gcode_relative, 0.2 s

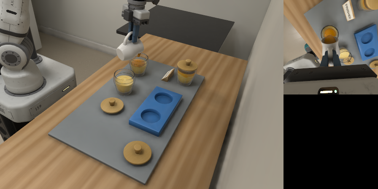R 414 286 995, -3 -9 -100, 94 -34 0, 12. Camera 856 -452 1394, -36 69 -62, 86 50 6

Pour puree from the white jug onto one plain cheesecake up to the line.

G91 G1 X0.6 Y0.6 Z0.4 A-0.5 B0.2 C0.0 S0.0
